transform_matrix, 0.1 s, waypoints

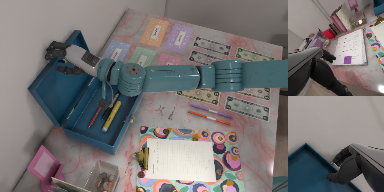R 740 -651 227, 59 -62 -52, 36 -38 85, 33, tips 15 24 125, 21 72 126, 4 72 126. L 407 -39 160, 0 0 -100, -100 0 0, 96, tips 15 12 123, 21 -106 124, 4 -106 125. Camera 775 -65 815, -28 -52 -80, -90 43 4
right matrix: 0.727 0.358 0.586 0.740 0.686 -0.379 -0.621 -0.651 0.000 0.853 -0.522 0.227; gripper: 0.033; thumb: 0.015 0.024 0.125; index: 0.021 0.072 0.126; middle: 0.004 0.072 0.126
left matrix: 0.000 -1.000 0.001 0.407 -1.000 0.000 -0.001 -0.039 0.001 -0.001 -1.000 0.160; gripper: 0.096; thumb: 0.015 0.012 0.123; index: 0.021 -0.106 0.124; middle: 0.004 -0.106 0.125

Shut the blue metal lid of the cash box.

right matrix: 0.727 0.381 0.571 0.737 0.686 -0.408 -0.602 -0.649 0.004 0.830 -0.558 0.223; gripper: 0.019; index: 0.021 0.069 0.126; middle: 0.004 0.069 0.126
left matrix: 0.000 -1.000 0.000 0.408 -1.000 0.000 0.000 -0.040 0.000 0.000 -1.000 0.161
